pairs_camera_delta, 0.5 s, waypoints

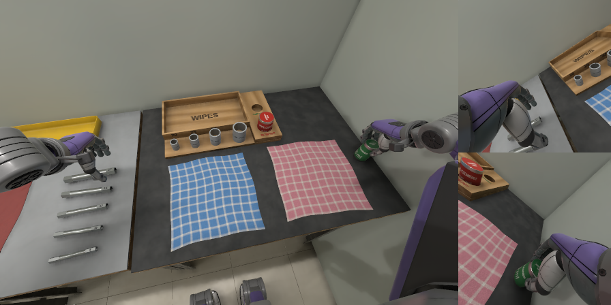R 449 -18 598, 13 55 83, -6 -83 56, 34, tips 15 24 124, 21 74 125, 4 74 125, -13 68 121. L -322 30 479, 0 55 83, 28 80 -53, 62, tips 15 -8 124, 21 -85 125, 4 -86 125, -12 -86 122. Base. Head -11 56. Camera 556, 0 -56 -83

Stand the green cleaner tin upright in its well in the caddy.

R: position x=-90 y=-67 z=+8 rotation rx=+0.2 ry=-0.5 rz=-0.5 grip=-15 thumb thumb_x=+1 thumb_y=+18 thumb_z=-5 index index_x=+0 index_y=-13 index_z=-3 middle middle_x=+0 middle_y=-8 middle_z=-2 ring ring_x=+0 ring_y=+0 ring_z=+0 | L: position x=+0 y=+1 z=+0 grip=-1 thumb thumb_x=+0 thumb_y=+0 thumb_z=+0 index index_x=+0 index_y=+0 index_z=+0 middle middle_x=+0 middle_y=+0 middle_z=+0 ring ring_x=+0 ring_y=+0 ring_z=+0 | base forward=+0 left=+0 turn_left=+0.0
